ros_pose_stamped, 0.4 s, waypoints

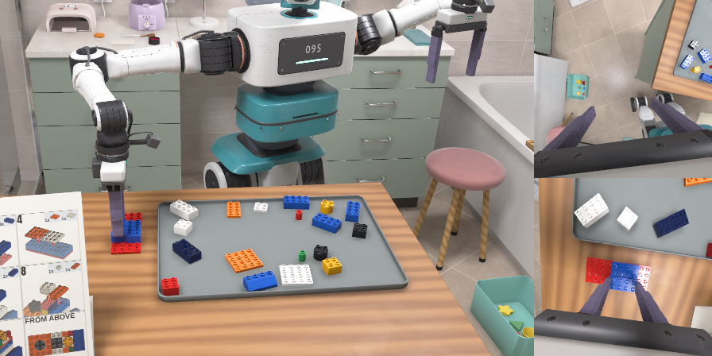R 295 -587 42, 0 0 -100, 93 -36 0, 57. L 363 289 297, 0 0 -100, 0 -100 0, 128. Base. Camera 1511 -936 838, -75 45 -48, 49 87 5
right_pose: {position: {x: 0.2951, y: -0.5870, z: 0.0418}, orientation: {x: -0.824, y: -0.566, z: 0.000, w: 0.000}}
right_gripper: {position: 0.0565}
left_pose: {position: {x: 0.3635, y: 0.2889, z: 0.2972}, orientation: {x: 1.000, y: 0.000, z: 0.001, w: 0.001}}
left_gripper: {position: 0.1280}
base: {forward: 0.0000, left: 0.0000, turn_left: 0.000}

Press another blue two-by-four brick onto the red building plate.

right_pose: {position: {x: 0.2948, y: -0.5866, z: 0.0224}, orientation: {x: -0.824, y: -0.566, z: 0.000, w: 0.001}}
right_gripper: {position: 0.0465}
left_pose: {position: {x: 0.3639, y: 0.2884, z: 0.2971}, orientation: {x: 1.000, y: 0.000, z: 0.000, w: 0.000}}
